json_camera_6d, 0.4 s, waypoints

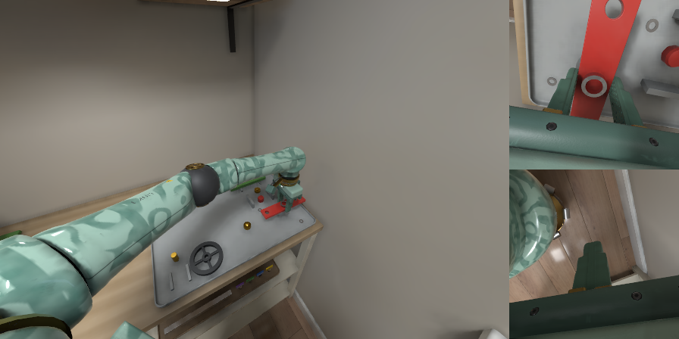R 304 808 508, 11 67 73, 91 -36 19, 0. L 112 133 659, 0 79 61, -47 -54 70, 39. Base. Head 20 38. Camera 1415, 0 -79 -61
{"right": {"position": [0.304, 0.808, 0.508], "rotation": [-0.391, -0.649, 0.652, 0.913, -0.360, 0.190], "gripper": 0.000}, "left": {"position": [0.112, 0.133, 0.659], "rotation": [-0.884, 0.283, -0.372, -0.468, -0.540, 0.700], "gripper": 0.039}, "base": [0.000, 0.000, 0.000], "head": [0.348, 0.662]}

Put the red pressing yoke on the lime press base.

{"right": {"position": [0.305, 0.808, 0.508], "rotation": [-0.387, -0.651, 0.653, 0.915, -0.359, 0.184], "gripper": 0.000}, "left": {"position": [0.111, 0.128, 0.654], "rotation": [-0.884, 0.283, -0.373, -0.468, -0.540, 0.700], "gripper": 0.000}, "base": [0.000, 0.000, 0.000], "head": [0.348, 0.662]}
